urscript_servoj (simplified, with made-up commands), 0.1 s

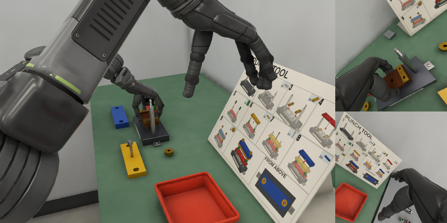R joints 130 31 -74 57 -101 98 -155, 615 -248 327, 0 0 -100, 100 0 0, 96, tips 15 -12 123, 21 106 124, 4 106 125, -13 107 122, -28 104 102. L joints 124 57 -108 103 76 -64 51, 574 273 57, 0 0 -100, -100 0 0, 44, tips 15 -18 124, 24 -77 125, 6 -76 125, -10 -40 61, -21 -40 55. Torso joints 183. Base. Camera 423 -657 483, 21 89 -40, 96 -26 -7
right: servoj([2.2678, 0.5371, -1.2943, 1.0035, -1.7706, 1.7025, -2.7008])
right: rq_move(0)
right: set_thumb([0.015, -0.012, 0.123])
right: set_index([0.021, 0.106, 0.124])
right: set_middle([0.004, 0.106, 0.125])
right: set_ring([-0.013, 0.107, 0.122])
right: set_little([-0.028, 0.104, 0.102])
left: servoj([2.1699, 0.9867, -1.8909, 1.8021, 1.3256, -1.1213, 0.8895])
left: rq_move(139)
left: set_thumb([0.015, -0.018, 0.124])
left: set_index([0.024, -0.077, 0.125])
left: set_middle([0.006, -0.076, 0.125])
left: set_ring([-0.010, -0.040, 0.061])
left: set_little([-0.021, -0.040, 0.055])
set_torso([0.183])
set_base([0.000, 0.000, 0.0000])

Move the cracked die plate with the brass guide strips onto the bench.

right: servoj([2.2668, 0.5391, -1.2940, 1.0073, -1.7703, 1.7023, -2.6992])
left: servoj([2.2092, 1.0032, -1.8639, 1.8251, 1.3593, -1.1737, 0.8769])
left: rq_move(179)
left: set_thumb([0.019, -0.059, 0.109])
left: set_index([0.022, -0.054, 0.119])
left: set_middle([0.005, -0.054, 0.117])
left: set_ring([-0.010, -0.040, 0.059])
left: set_little([-0.021, -0.040, 0.053])
set_base([0.000, 0.000, 0.0002])
